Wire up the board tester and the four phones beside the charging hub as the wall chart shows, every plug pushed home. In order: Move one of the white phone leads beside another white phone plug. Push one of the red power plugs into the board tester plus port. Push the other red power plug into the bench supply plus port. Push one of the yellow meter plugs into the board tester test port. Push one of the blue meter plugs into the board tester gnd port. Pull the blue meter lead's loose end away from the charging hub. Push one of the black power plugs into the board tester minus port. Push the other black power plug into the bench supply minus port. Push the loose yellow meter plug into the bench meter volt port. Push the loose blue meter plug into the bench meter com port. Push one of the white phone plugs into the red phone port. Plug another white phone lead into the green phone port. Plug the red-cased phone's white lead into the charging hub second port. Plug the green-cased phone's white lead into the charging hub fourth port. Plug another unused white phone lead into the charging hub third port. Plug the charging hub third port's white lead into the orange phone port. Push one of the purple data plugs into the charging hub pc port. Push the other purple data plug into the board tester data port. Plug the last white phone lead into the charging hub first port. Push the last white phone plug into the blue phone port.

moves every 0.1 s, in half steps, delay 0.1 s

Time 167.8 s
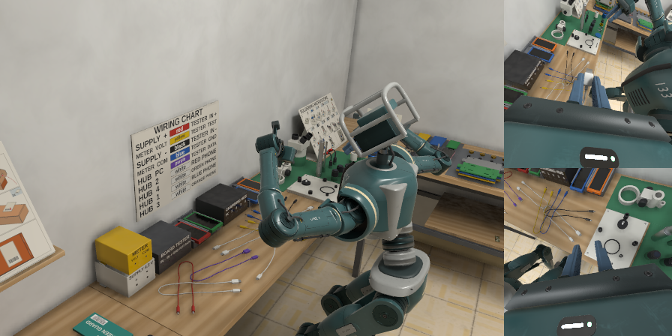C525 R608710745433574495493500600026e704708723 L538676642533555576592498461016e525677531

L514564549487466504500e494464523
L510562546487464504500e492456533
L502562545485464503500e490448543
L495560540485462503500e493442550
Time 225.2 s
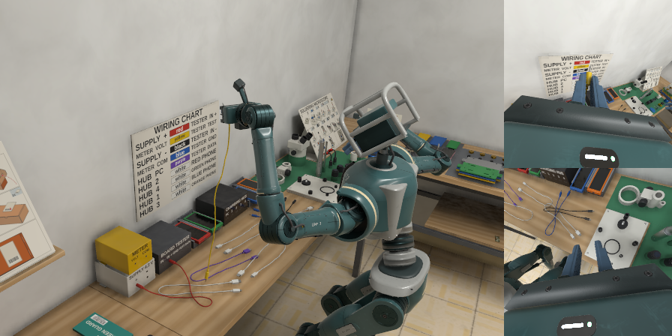C525 R608710745433574495493500600026e704709723 L483619598454521586588500547010e525677531

L434516391498494500500
L437514395498494500500
L442512402500494500500
L450510416500494500500
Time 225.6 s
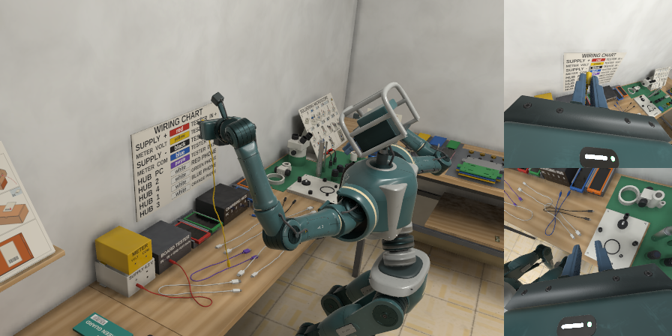C525 R608710745433574495493500600026e704709723 L470622575451521584586500550010e527679528

L456510427500494500500
L462514438498494500500
L465520445
L473532457498496498500
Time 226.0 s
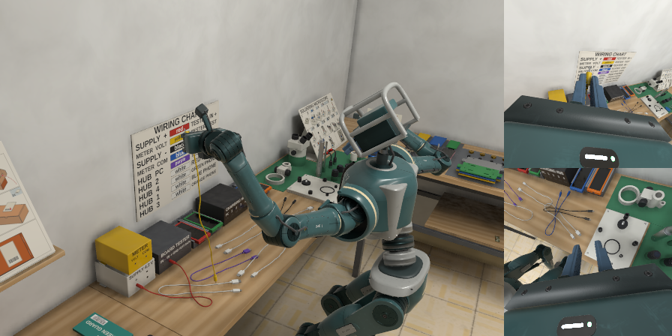C525 R608710745433574495493500600026e704709723 L461625559448521583584500553010e527677529

L481544470496496497500
L493552493493494495500
L504556513491494492500
L513558527489494492500
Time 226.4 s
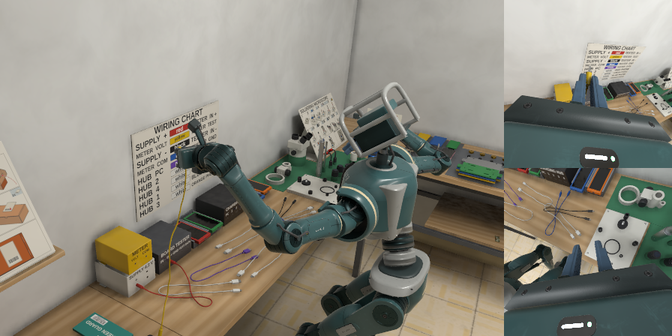C525 R608709745433574495493500600026e704709723 L458635555445526580582500557010e528680526

L518564536489496492500
L520576546489496492500
L521588553488494490500
L524594561486492487500
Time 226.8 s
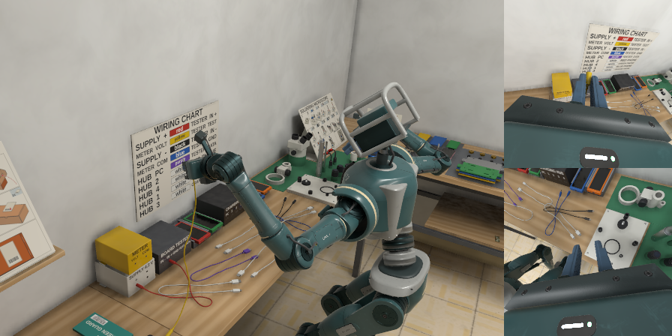C525 R608710745433574495493500600026e704709723 L461650563444536574580500560010e536689519

L522596571482490485500
L518598578480490484500
L514594580482490485500
L512594579482490485500
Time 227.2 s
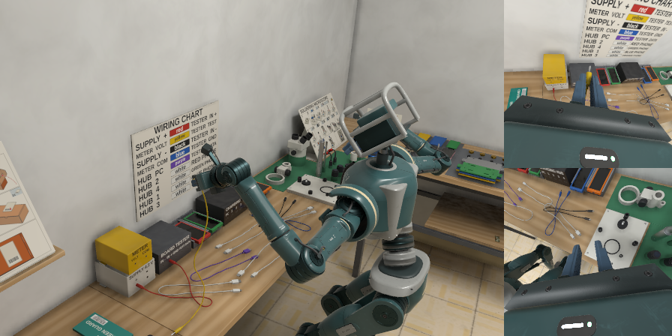C525 R608710745433574495493500600026e704709723 L465671579443551565575499566010e543693514

L510594579482490485500
L510594579486488487500
L510596579488488490500
L507598572490490490500
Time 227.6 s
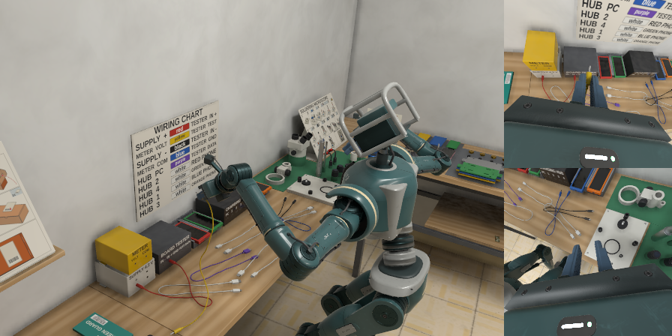C525 R608710745433574495493500600026e704709723 L467694599444565552568500573010e537692517

L501602565492490490500
Re502500500 L494604556492488490500e464500528
L488606547492490490500
L485604536495490495500
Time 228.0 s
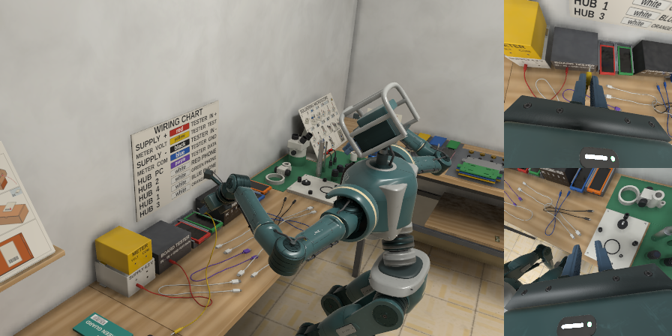C525 R608710745433574495493500600026e704709723 L466714610445571544562500578010e531693522

L486610530497490495500
L490602525498490498500
L490596521498492498500
L485590514498494500500
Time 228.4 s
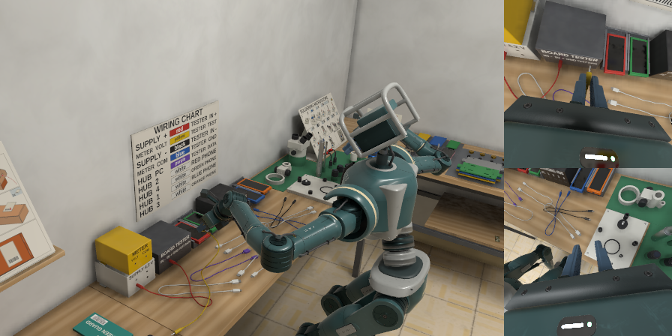C525 R608709745433574495493500600026e704709723 L463736617445574538557500582010e525695528

L478584508500494500500
L475574504
L474562499500496500500
L478550496
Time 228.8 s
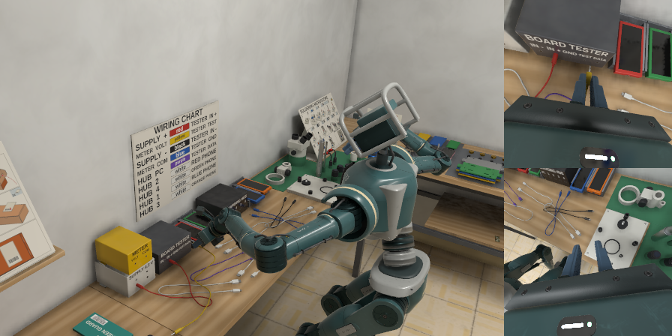C525 R608710745433574495493500600026e704709723 L458754619444574536554500584010e521699532

L484540497500498500500
L488530500
L487524504
L489514504
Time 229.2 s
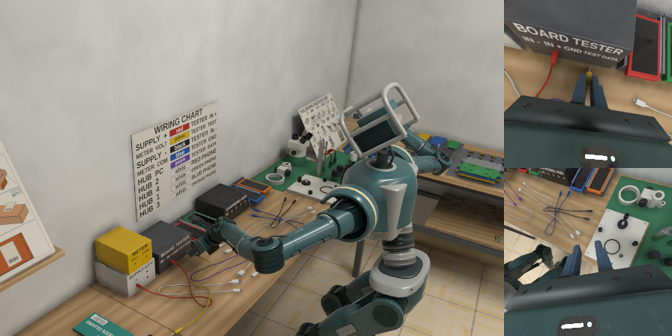C525 R608710745433574495493500600026e704709723 L454762619443574535553500585010e519702535

L493506505
L495500503
hold
hold
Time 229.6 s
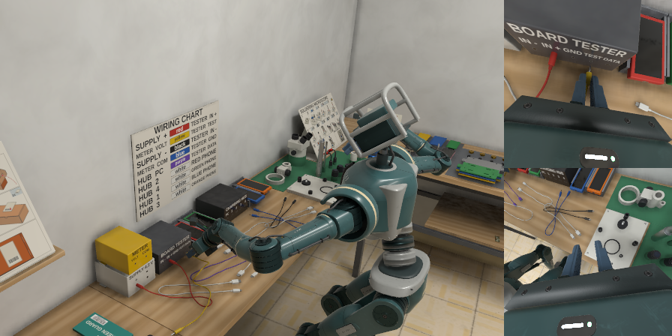C525 R608710745433574495493500600026e704709723 L452763619443574535553500585010e518703537

hold
L500500500
hold
hold
hold
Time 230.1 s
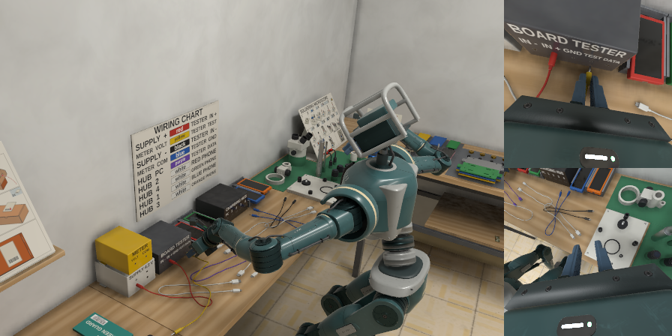C525 R608710745433574495493500600026e704709723 L452763619443574535553500585010e518703537

L495502503
L491502504
L489502506
L491500506
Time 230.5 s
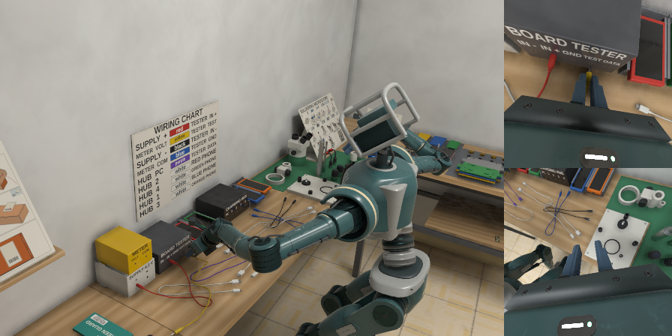C525 R608710745433574495493500600026e704709723 L451763620443574535553500585010e518703537

L493498507
L491498504
hold
hold
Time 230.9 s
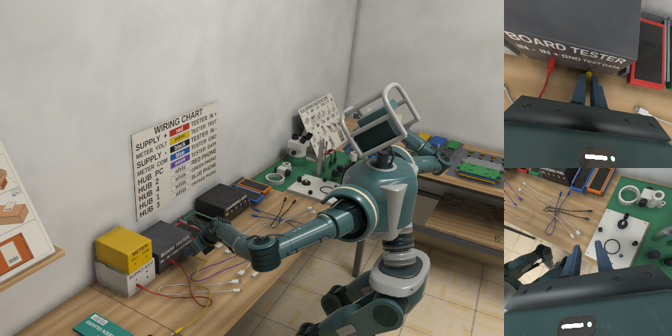C525 R608709745433574495493500600026e704709723 L450763621443575535553500585010e517704539

hold
L498502502
hold
L495502503
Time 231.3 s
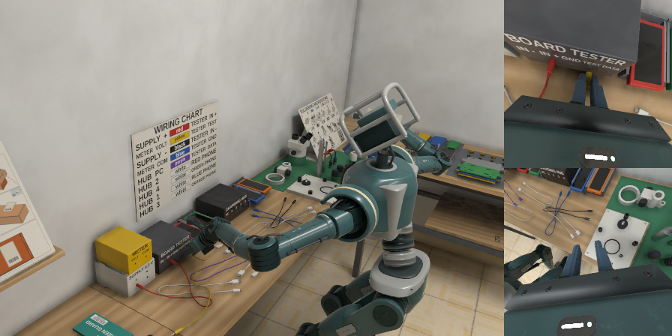C525 R608709745433574495493500600026e704709723 L450763621443574535552500585010e517704539

L493502505
L489502506e492494513
L486502508
L486502510
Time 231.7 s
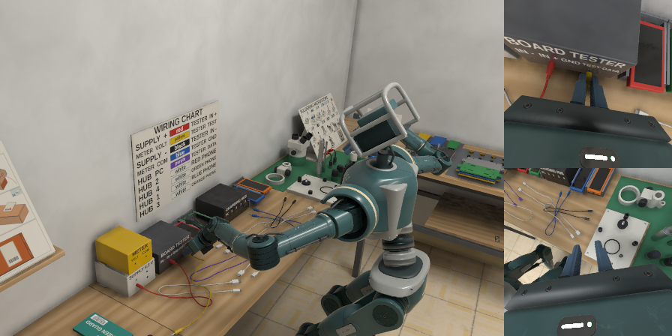C525 R608709745433574495493500600026e704708723 L449763622443575535553500585010e516703540

L482502511
hold
L486500508
L491500504
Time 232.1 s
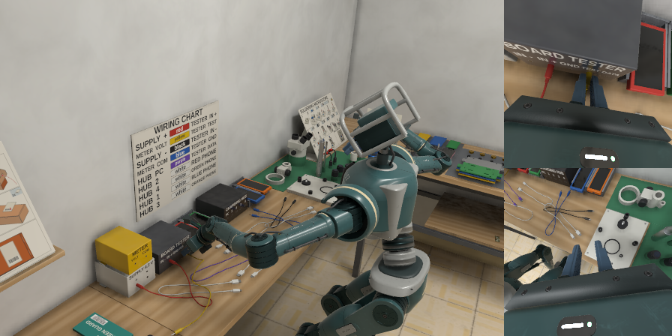C525 R608709745433574495493500600026e704708723 L448763622444575535553500585010e515703541

L493500503
L498500502
L500500500
L502500498
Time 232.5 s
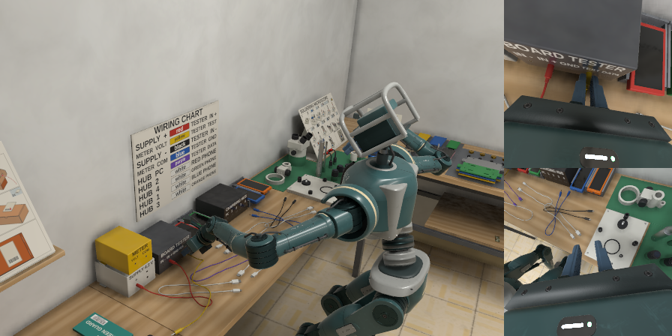C525 R608710745433574495493500600026e704708723 L448763622443575535552500585010e515703541

hold
hold
hold
hold
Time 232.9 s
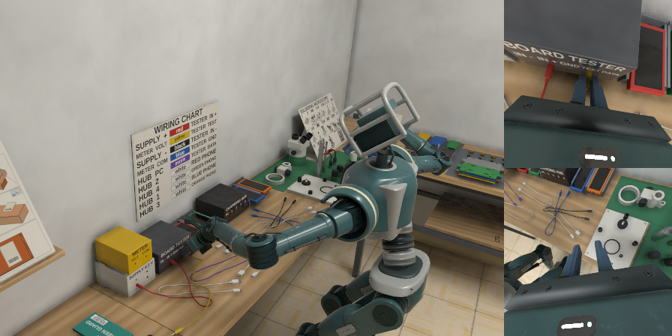C525 R608710745433574495493500600026e704708723 L448763622443574535553500585010e515703541

L502500498500500500510
hold
hold
hold
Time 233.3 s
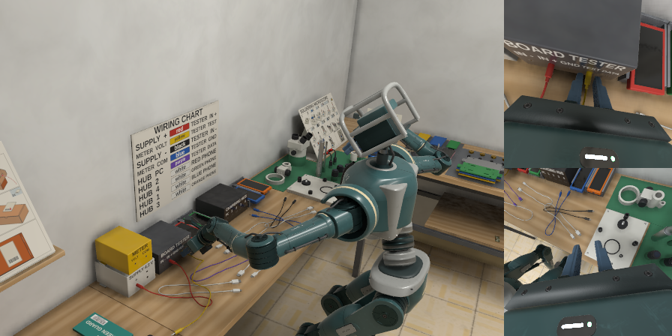C525 R608709745433574495493500600026e704708723 L448763622443574535552500585020e516703541

L500500500
L502492498
L507480495
L518466489
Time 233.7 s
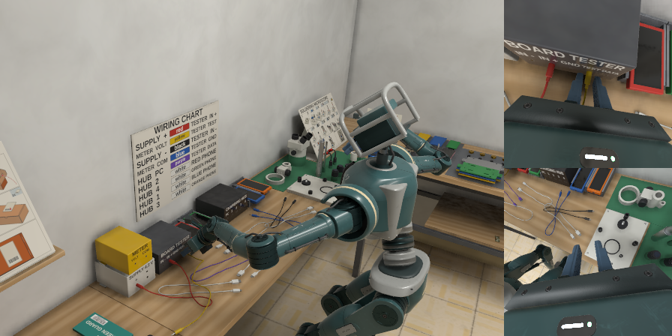C525 R608710745433574495493500600026e704708723 L448762622443574535553500585020e516703540

L528456483
L528460481
L525472484
L514486490
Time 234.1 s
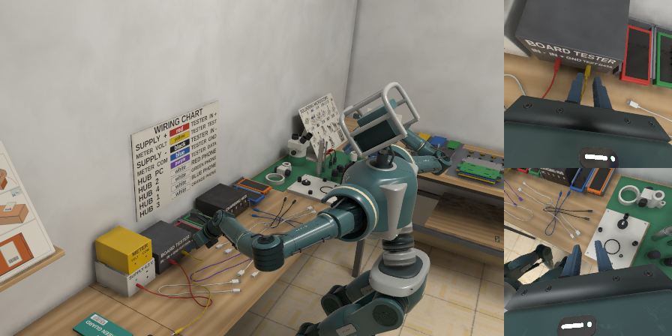C525 R608710745433574495493500600026e704708723 L454754618443574535553500585020e519700535

L505494497
hold
hold
L505492497
L514482492
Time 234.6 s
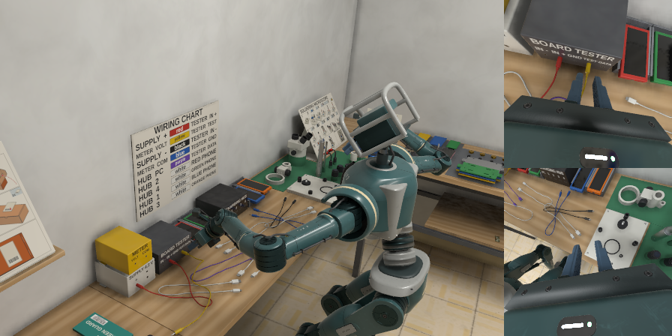C525 R608710745433574495493500600026e704708723 L455753617443574535553500585020e521699533

L525468484
L534454478
L546438470
L553430467
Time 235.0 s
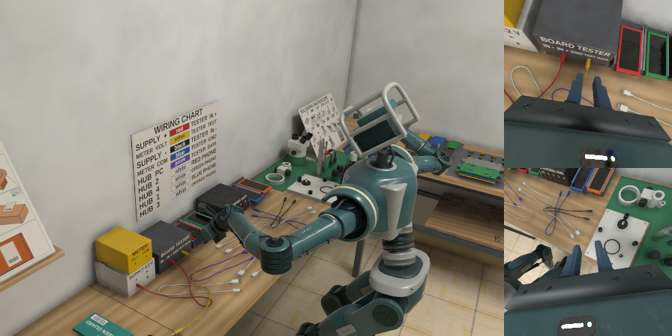C525 R608710745433574495493500600026e704708723 L462744614443574535552500585020e524698528

L550436468
L541446473
L528462483
L518478489
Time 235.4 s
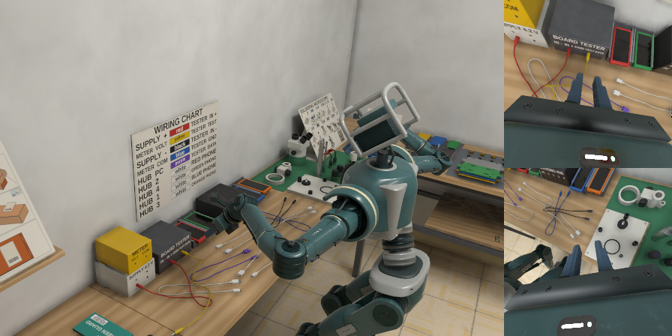C525 R608710745433574495493500600026e704708723 L472731607443574535553500585020e533695520

hold
L502498498
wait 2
B500498500
B500492500
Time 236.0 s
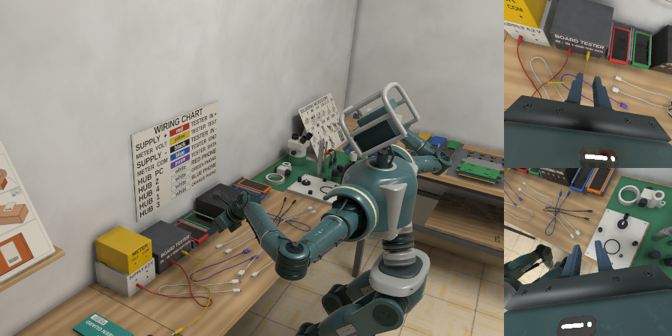C525 R608710745433574495493500600026e704708723 L473730606443574535553500585020e535694519

B500484500
B500476500
B500472500
B499470500
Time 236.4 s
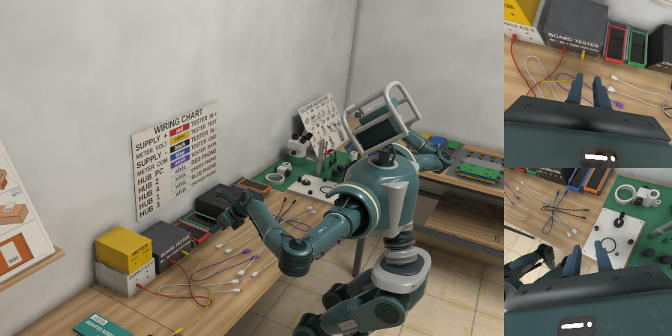C525 R611709750433574495493500600026e707708728 L477730612443574535553500585020e538694524

B499472500
B500477500
B501484500
hold
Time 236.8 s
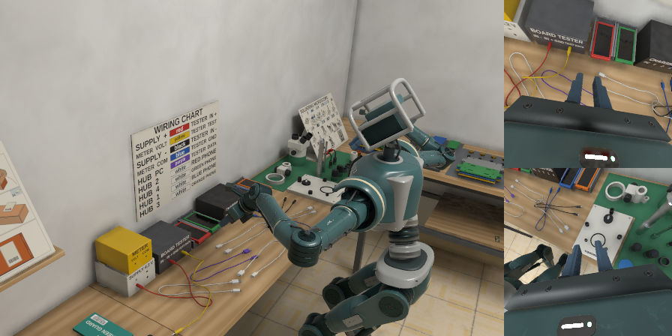C525 R618710761433574495493500600026e713708738 L483729622443574535553500585020e545694534

hold
hold
hold
hold
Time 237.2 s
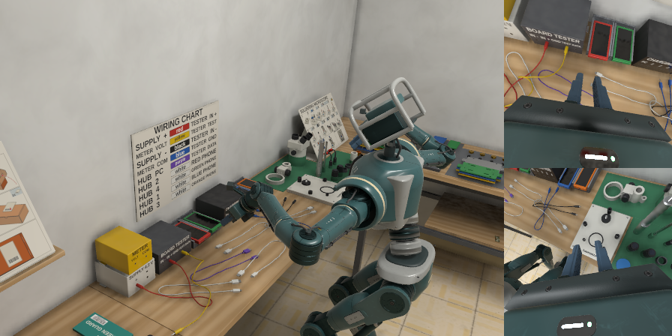C525 R619709762433574495493500600026e714708739 L484730623443574535553500585020e545694536

hold
hold
L504502511
L512506526
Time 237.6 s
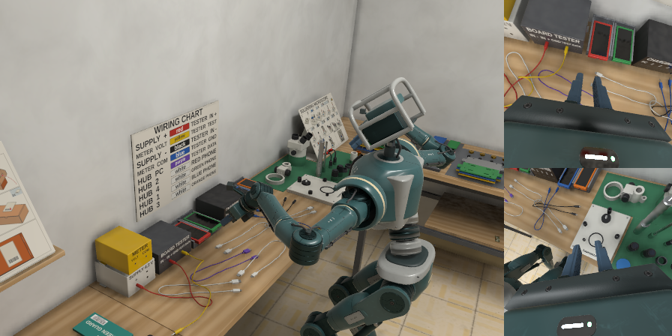C525 R619709762433574495493500600026e714708739 L484730623443574535553500585020e545694536

L522512549
L530518568
L539522590500502500500
L544526603
